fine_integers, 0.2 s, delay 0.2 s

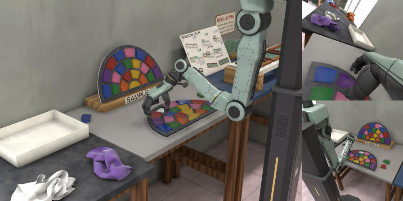R 495 65 63, 1 1 -100, 71 70 1, 58, tips 19 17 149, 31 94 150, 8 94 150, -13 51 71. Base. Camera -467 1706 927, 48 -79 -39, -85 -52 1
49477,6510,6261,12098,28876,179,5796,1919,1709,14865,3088,9398,15008,820,9434,14994,-1328,5050,7075,0,0,0

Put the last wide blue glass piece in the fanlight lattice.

55878,9359,9437,12671,28715,149,7452,1921,950,14864,3090,10329,15009,820,10287,14998,-1327,4880,7881,0,0,1
